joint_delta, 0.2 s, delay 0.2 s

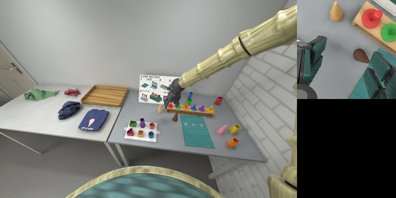R joints 134 15 27 114 -71 -29 54, 722 -91 1005, 24 6 -97, 28 -96 1, 72. Torso joints 714. Base. Camera 133 11 1570, 74 10 -66, 13 -99 0

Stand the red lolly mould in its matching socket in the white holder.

R490554446462489511473500 T499 B500500500
